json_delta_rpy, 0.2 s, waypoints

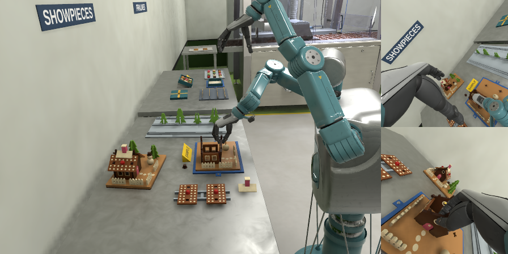R 566 1 111, 14 4 -99, 95 29 15, 3, tips 16 38 124, 21 55 126, 5 56 125. L 496 10 524, 6 0 -100, -100 0 -6, 96, tips 15 12 123, 21 -106 124, 4 -106 125. Base. Camera 278 1209 711, 31 -87 -39, -95 -31 -6

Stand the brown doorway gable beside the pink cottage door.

{"right": {"position": {"x": 1.5, "y": 0.5, "z": 0.3}, "rotation": {"roll": 0.1, "pitch": 0.3, "yaw": 0.0}, "grip": 0.00, "thumb": {"thumb_x": 1.0, "thumb_y": 15.0, "thumb_z": -5.0}, "index": {"index_x": -0.4, "index_y": -10.5, "index_z": -4.2}, "middle": {"middle_x": -1.0, "middle_y": -5.0, "middle_z": -2.0}}, "left": {"position": {"x": -0.3, "y": -0.2, "z": 0.2}}}
